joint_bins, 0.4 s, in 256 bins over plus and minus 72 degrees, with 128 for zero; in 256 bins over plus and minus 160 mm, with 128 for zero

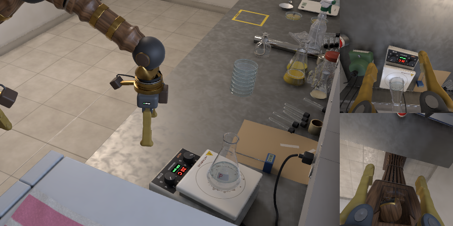R joints 135 4 76 91 135 82 -102, 361 53 1233, 0 0 -100, 0 -100 0, 100. L joints 136 17 0 74 -14 -61 -163, 554 366 1115, 1 0 -100, -38 92 0, 100. Torso joints 475. Camera 893 -273 1716, -32 73 -61, 90 43 4

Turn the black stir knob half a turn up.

128 128 128 128 128 128 128 255 129 129 129 129 127 128 129 255 128
